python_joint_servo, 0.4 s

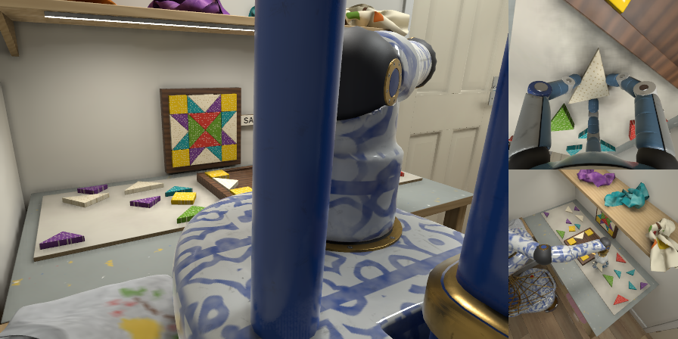R joints 68 85 73 65 -78 77 -9, 533 -362 27, 0 0 -100, 100 7 0, 43, tips 0 -29 147, 26 15 147, -25 15 147. Torso joints 544. Base. Camera -238 275 339, 84 -45 -29, -47 -88 2
arm.servo_j([1.181, 1.481, 1.275, 1.129, -1.356, 1.340, -0.158])
arm.gripper.move(0.043)
arm.move_thumb(0.000, -0.029, 0.147)
arm.move_index(0.026, 0.015, 0.147)
arm.move_middle(-0.025, 0.015, 0.147)
torso.move(0.544)
base.move(0.000, 0.000, 0.000)

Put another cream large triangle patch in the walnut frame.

arm.servo_j([1.206, 1.443, 1.319, 1.191, -1.354, 1.383, -0.120])
arm.gripper.move(0.028)
arm.move_thumb(0.000, -0.027, 0.146)
arm.move_index(0.024, 0.013, 0.145)
arm.move_middle(-0.022, 0.012, 0.146)
